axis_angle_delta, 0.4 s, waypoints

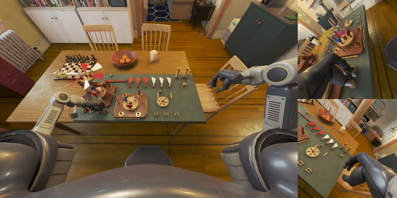R 414 -338 318, 0 0 -100, 98 17 0, 17, tips 15 31 125, 24 63 125, 6 63 125, -10 40 66, -21 39 60. L 412 347 73, 0 0 -100, -50 87 0, 7, tips 15 -34 125, 24 -53 126, 6 -59 126, -10 -40 66, -22 -39 59. Base. Head 0 58. Camera 101 0 713, 53 0 -85, 0 -100 0

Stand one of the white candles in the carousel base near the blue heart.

right position: 0.0 0.0 0.0; gripper: 1.7; thumb: 0.0 0.0 0.0; index: 0.1 0.0 0.0; middle: 0.0 0.0 0.0; ring: 0.0 0.0 0.0; little: 0.0 0.0 0.0
left position: 0.0 0.0 0.1; gripper: 0.0; thumb: 0.1 -1.1 -0.4; index: -0.1 0.3 -0.2; middle: 0.0 0.5 -0.3; ring: 0.0 0.0 -0.3; little: 0.1 0.0 -0.2
base: 0.0 0.0 0.0
